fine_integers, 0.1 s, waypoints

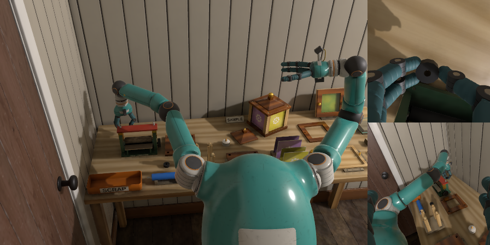R 311 -123 1294, 22 96 -19, 96 -25 -16, 126, tips 0 -75 146, 12 74 147, -12 74 147. L 587 560 857, 0 0 -100, 39 -92 0, 20, tips 0 19 145, 12 -18 147, -12 -19 146. Base. Camera -812 234 1878, 81 2 -58, 0 -100 -3
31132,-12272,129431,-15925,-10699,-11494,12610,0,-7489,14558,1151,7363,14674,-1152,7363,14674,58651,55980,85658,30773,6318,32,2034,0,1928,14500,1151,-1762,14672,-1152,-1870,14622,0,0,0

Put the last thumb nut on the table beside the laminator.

31192,-12251,129422,-15920,-10698,-11494,12610,0,-7487,14559,1152,7361,14675,-1151,7360,14675,58980,56001,82573,31362,1652,153,464,0,1016,14150,1152,-984,14444,-1151,-1105,14350,52,-32,2
